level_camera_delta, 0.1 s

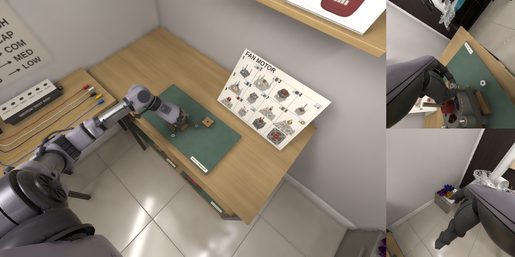R 430 587 -134, 12 94 32, 94 0 -35, 96, tips 15 -12 123, 26 105 124, 5 106 125, -16 106 122, -40 102 103. L -76 730 406, 30 93 23, -81 12 58, 1, tips 14 -36 123, 22 -59 125, 5 -44 65, -12 -41 57, -27 -39 53. Base. Head 43 63. Camera 834, 0 89 45, 100 0 0

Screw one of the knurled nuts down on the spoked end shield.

R500500500500500500500 L501499500499526499499t504488496i499516493m500499498r500500499l500499499 B500500500
